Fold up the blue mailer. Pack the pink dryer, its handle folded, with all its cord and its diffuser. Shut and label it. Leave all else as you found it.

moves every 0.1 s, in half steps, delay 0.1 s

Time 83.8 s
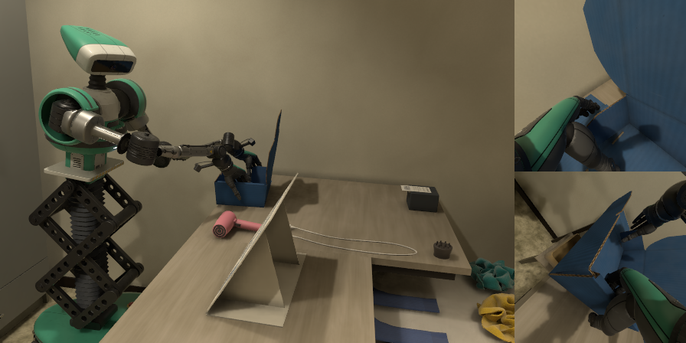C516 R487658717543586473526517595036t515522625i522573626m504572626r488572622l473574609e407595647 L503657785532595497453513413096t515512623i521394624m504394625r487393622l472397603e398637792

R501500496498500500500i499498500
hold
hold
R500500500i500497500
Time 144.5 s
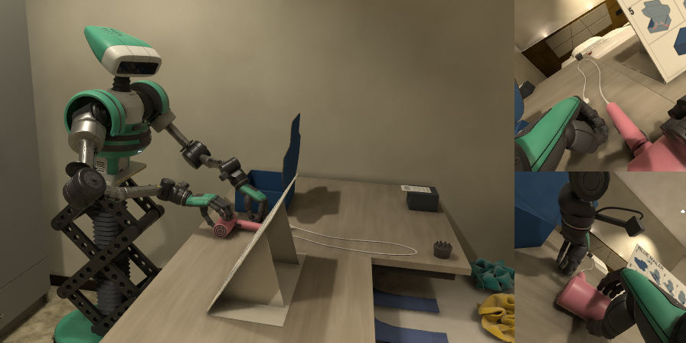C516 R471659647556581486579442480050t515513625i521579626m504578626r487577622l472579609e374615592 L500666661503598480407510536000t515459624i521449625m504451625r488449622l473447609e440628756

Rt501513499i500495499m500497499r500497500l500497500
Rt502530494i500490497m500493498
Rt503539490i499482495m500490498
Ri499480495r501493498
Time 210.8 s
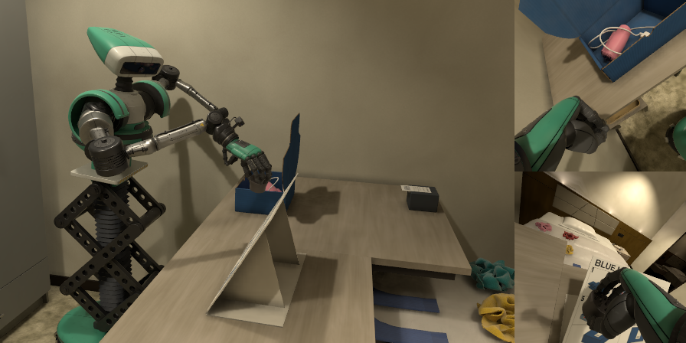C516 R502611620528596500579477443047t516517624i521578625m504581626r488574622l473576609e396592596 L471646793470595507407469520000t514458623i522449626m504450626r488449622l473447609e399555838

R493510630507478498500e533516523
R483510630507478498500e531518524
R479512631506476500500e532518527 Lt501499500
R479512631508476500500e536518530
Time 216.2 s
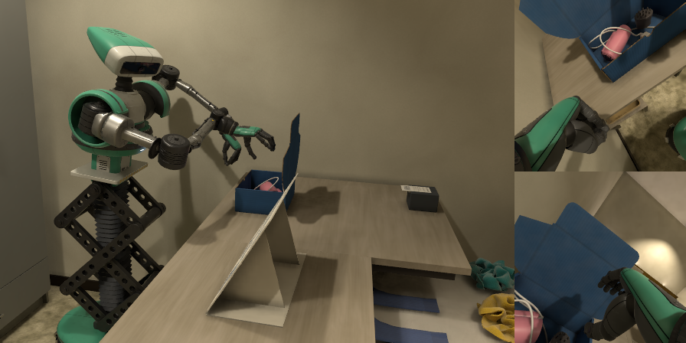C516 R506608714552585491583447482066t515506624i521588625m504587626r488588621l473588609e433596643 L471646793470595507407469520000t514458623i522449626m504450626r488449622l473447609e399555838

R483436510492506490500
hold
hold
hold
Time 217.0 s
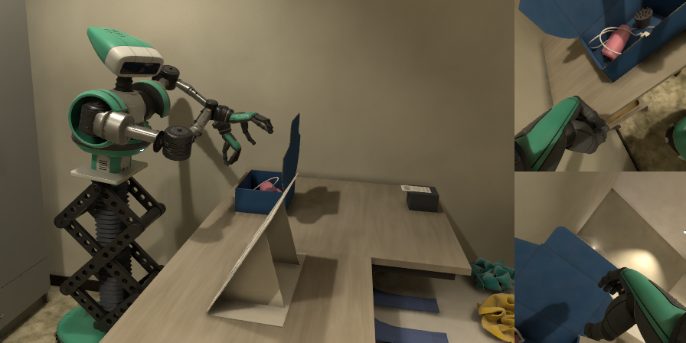C516 R509593716566573484571432483074t515502625i521592626m504592626r488592622l472593608e435590647 L471646793470595507407470520000t514459623i521448626m503448625r487447622l472444609e399555838

R563428520489500446500l500502499 Lt501521501i500479499m500478500r500481500l501481500
R570446518491498454500e509474531 Li499484498m501485499r501488499l501487499
R579468514494498467500e507480537 Lm501491499r500491499l501493499
R585488514494500476500e505490547
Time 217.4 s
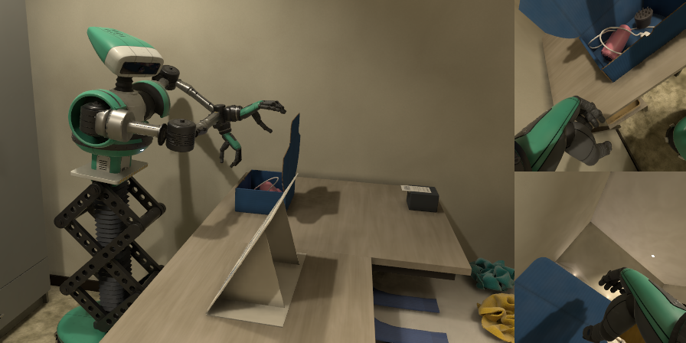C516 R524581719585549480547413489078t515500624i521593625m504593626r488594621l472595607e437585653 L471646793470595507407470520037t515480624i521427625m504428625r488428622l472425609e399555838

R583504513496500483500l500499500e503500552 Li500499500m500498500l500498500
R558526509497498487500e500510539
R526542505l500501500
R504546499499500496500l500501500
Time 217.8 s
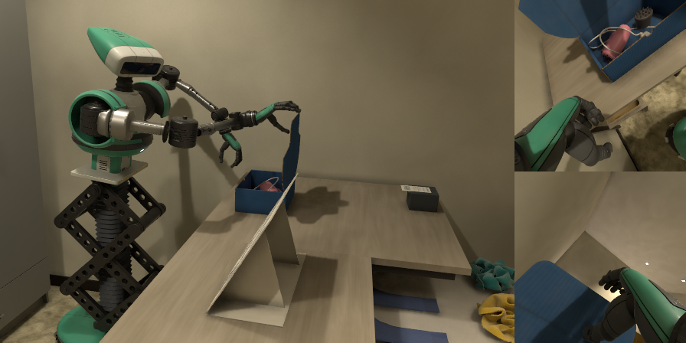C516 R536585721589540479539408491078t515500624i521593625m504593626r488594621l472595607e437586661 L471646793470595507407470520039t515481624i521426625m504426625r487425622l472423609e399555838

R496540499499500496500
R487528503499500489500
R474522506497500479500
R454526509492500465500l500499501e490550499
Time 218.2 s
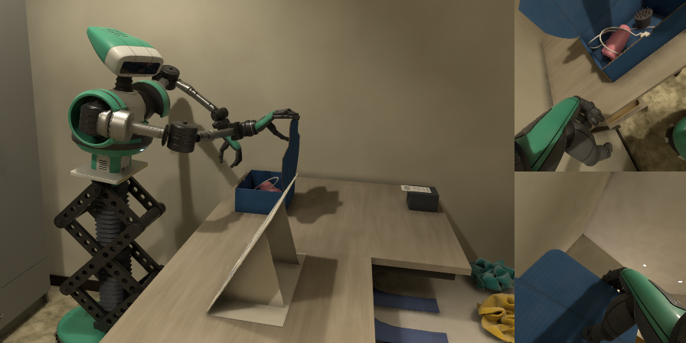C516 R534591722592532479532405493080t515500624i521597625m504593626r488595621l472596607e436590661 L471646793470595507407470520039t515481624i521426625m504426625r487425622l472423609e399555838

R439534513490500458500i500496501e483570502
R430544515491500456500i499494501r500497500e476578506
R430552515493500461500i499492501e473576510
R439564513494500476500i499490501r500494501l500496502e467576508
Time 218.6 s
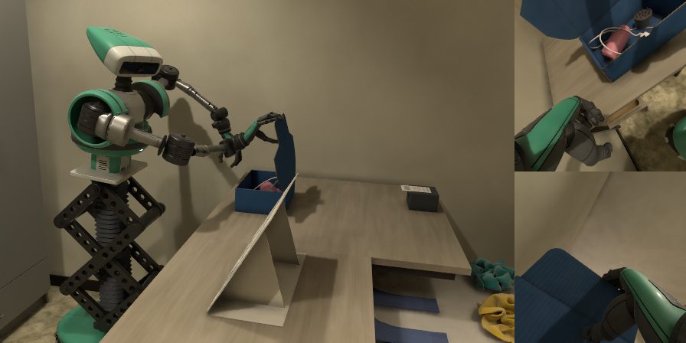C516 R520595725597502478502400499082t515500624i521600624m504594626r488598621l472597606e432604662 L470646793471595507407470520039t515481624i521426625m504426625r487425622l472423609e399555838

R450574510i500488502m500499499e466572506
R474584504504500516500i500486502r500491501l500494502e468558502
R496584499508500533500i500487502r500493501
R522576493511500546500m500499500r500495501l500498501
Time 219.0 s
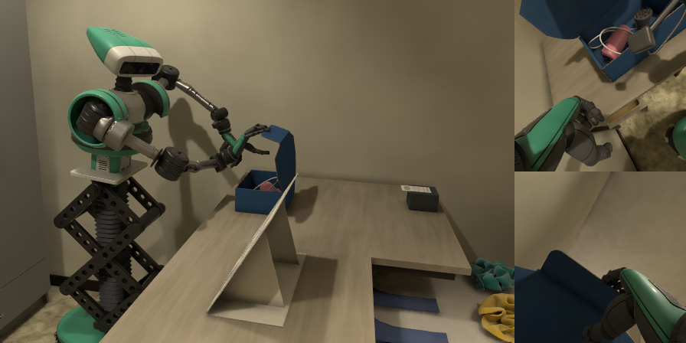C516 R513609727597508478508400498078t515500624i521592625m504594625r487593622l472592608e427615662 L471646793470595507407469520039t515481624i521426625m504426625r487425622l472423609e399555838

R540568490510500548500l500501500e496506499
R551558486509500544500r500498500l500502499e503494505
R549544488508500533500r500501500l500502499e504492507
R514510495504500516500i500495500r500503499
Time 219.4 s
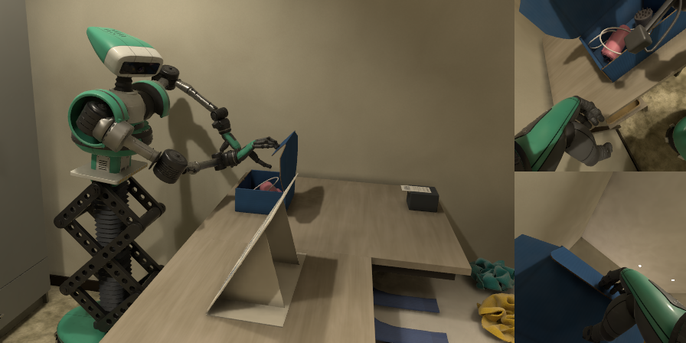C516 R521622725590538480537407491077t515500624i521589626m504594625r488590622l473592608e426616663 L471646793470595507407470520039t515481624i521426625m504426625r487425622l472423609e399555838

R472472505500500500500r500504499
R454440509498500500500i500498500
R453430505502500509500i500500501e512482476 L504496499
R437438494505502522500i500501500e509484465 L529482499493500496500
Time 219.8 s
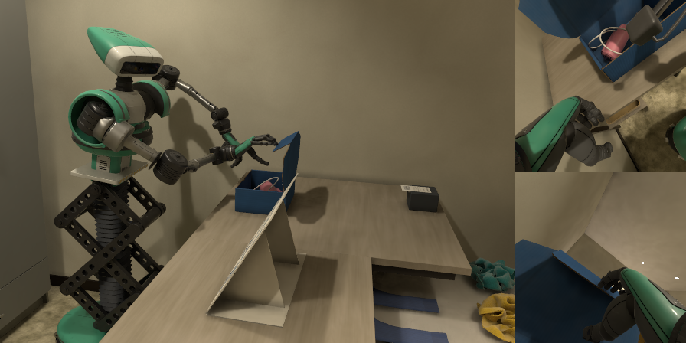C516 R512611726589540480539409491076t515500624i521589626m504593625r487594621l473592608e427615659 L471645793470595507407470520039t515481624i521426625m504426625r487425622l472423609e399555838

R421456480509500531500i500502500e499500456 L558464500485500492500
R420470457515498537500i500502500e487514445 L581450500480500489500
R436472436522496537500i500504500e481516437 L593444499476500488500
R464472416530494535500e474514425 L599440499474502487500
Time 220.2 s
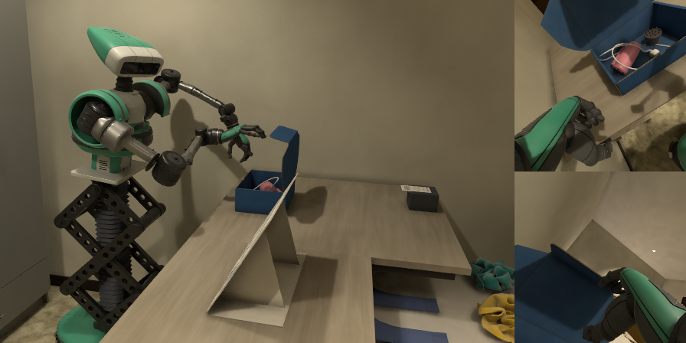C516 R497606717577563488561422482077t515500624i521592626m504593625r487594621l473592608e425616649 L488636792477597492405480524039t515481624i521426625m504426625r487425622l472423609e402562839

R486472401539490535500e466514415 L599440499474502487500
R497472392545490534500e461512411 L599440499477500486500
R499472390545490534500e457508417 L599440499477500486500
R501474393543490532500e455504425 L599440501475500485500
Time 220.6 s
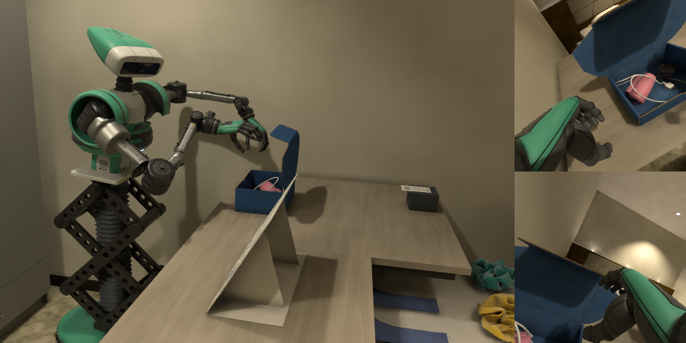C516 R496601700562578512576444469078t515500624i521593626m504593625r487594621l473592608e418618632 L507625791485596478404491527039t515481624i521426625m504426625r487425622l472423609e412577838

R507478399543490532500e457500435 L599442501474500487500
R522486407543490532500 L598446498476500488500
R543494414542490531500 L597446492476498488500
R568506427538490528500 L598450482470494496500
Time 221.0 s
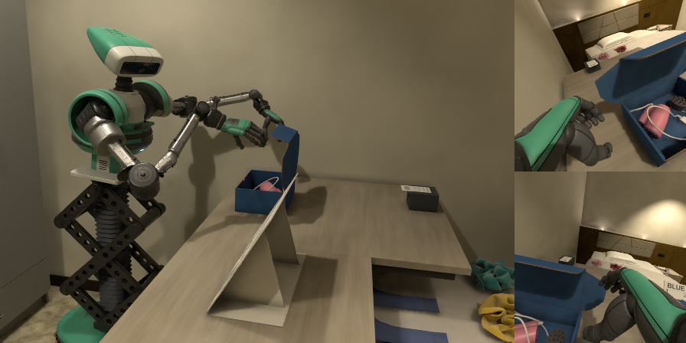C516 R499598682542581540588472462078t515500624i521593626m504593625r487594621l473592608e410618621 L527614790492592461404504528039t515481624i521426625m504426625r487425622l472423609e427591829

R588516438535490524500 L599454470464492505500
R601522445535490524500 L598460457459490514500
R599524451532492521500 L587466450460490519500
R565516471521494514500 L555476463474492514500
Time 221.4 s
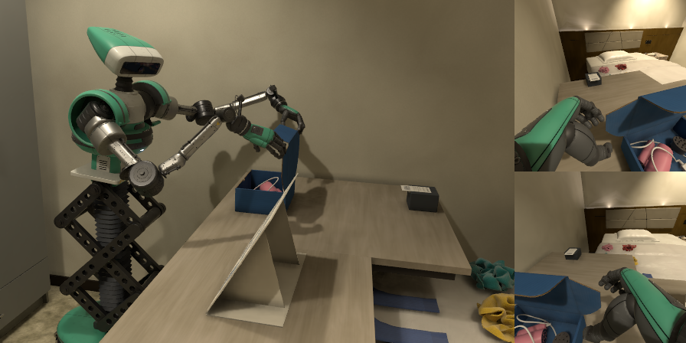C516 R517601670526575562594497465078t515500624i521593626m504593625r487594621l473592608e415614623 L546605781488577437402502521039t515481624i521426625m504426625r487425622l472423609e448590810

R525506490
hold
L497498505
hold
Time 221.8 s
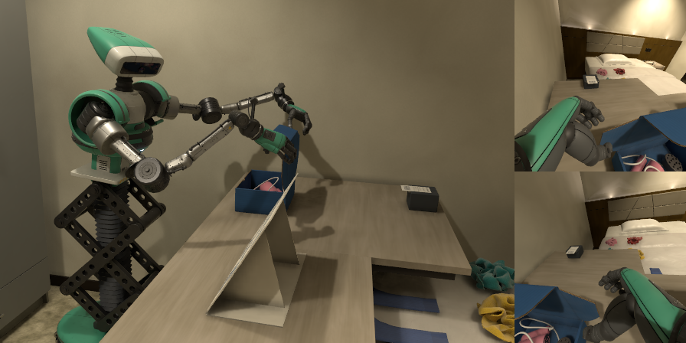C516 R520602669524573564594500466078t515500624i521593626m504593625r487594621l473592608e417613625 L548603779487574434402500519039t515481624i521426625m504426625r487425622l472423609e450588806

hold
hold
hold
R498500500
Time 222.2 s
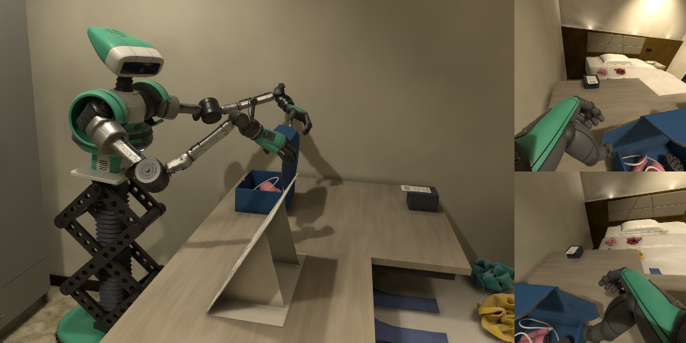C516 R521602669524573564594500466078t515500624i521593626m504593625r487594621l473592608e417613625 L549604778487574434402500519039t515481624i521426625m504426625r487425622l472423609e450588806

R500502500
hold
hold
hold
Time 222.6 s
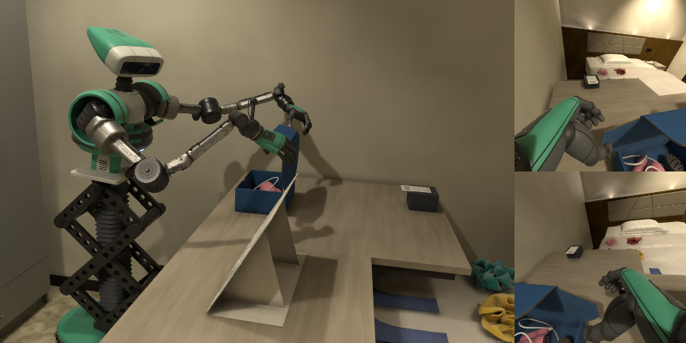C516 R521603669524573564594500466078t515500624i521593626m504593625r487594621l473592608e417613625 L549604778487574434402500519039t515481624i521426625m504426625r487425622l472423609e450588806

hold
R501510513502502499500t500506500i500497499m500494500r500493500l500493501 L498516485498500501500t500495500i500505500m500505500r500505500l500505500
R506524526504502499500t500511500i500491499m500489500r500488500l500488501 L497532470496502501500t501491499m500502500
R508534533504502499500t500512500i500490500m500488500r500487500l499488501 L499542465494502500500t500499500i500502500r500502500l500502500
R509532529504502499500t500511500i500487500m500488500r500487500 L500538469494500500500t500497500i500502500m500501500r500502500l500501500
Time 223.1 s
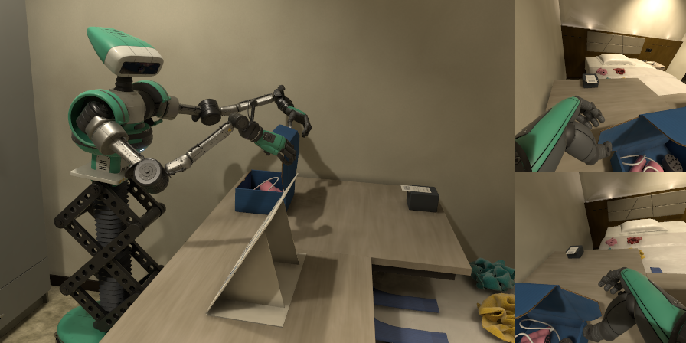C516 R521605672524571566594500465064t515507625i521587625m504586625r488585621l473582611e416616627 L548608775486573433402500520030t515475624i521430625m504429625r487429622l472428609e449592806

R508528525505500497500t500511500i500487500m500488500r500488500l499493499 L497532472496500501500t501487497i500508498m500505499r500501500
R507524522t500510500i500488500m500489500r500490500l500497500 L494526476496500501500t500499500i500502500m500501500
R503514513502500499500t500509500i500495500m500495500r500495500l500496500 L496514484t501491498i500505499m500503499
R500504506t500503500i500496500m500496500r500497500l500497500 Lt499508502i500496501m500499501
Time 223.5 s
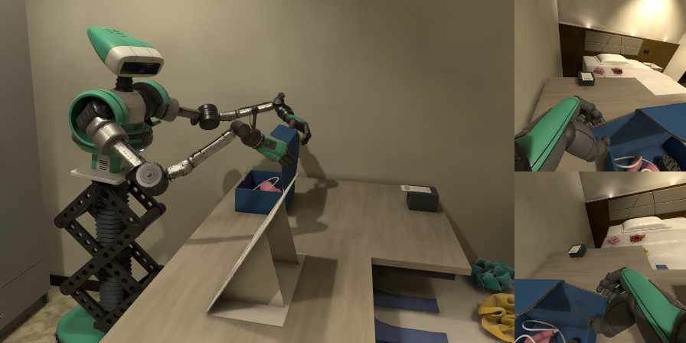C516 R523611677525569567594500465037t515520625i521572625m504572625r488571621l472575609e416618629 L547614769486570430402500520022t516469623i521434625m504431625r487430622l472428609e448596806

Rt500503500 L500498498
Ri500497500
Rt500509498i500494499m500497499l500499500
Rt500502500i500499500m500499500
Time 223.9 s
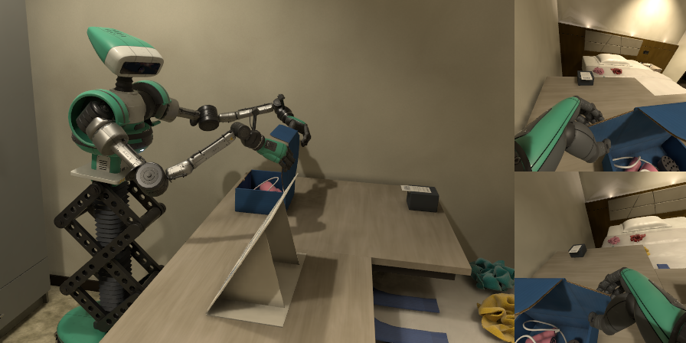C516 R523611678526569568593500465029t515525624i521568625m504569625r488570621l472572609e416618630 L547614769486570430402500520029t515475624i521431625m504430626r487430622l472428609e448596806

Ri500501500m500501500
R498498500
Rt500498500
hold
hold
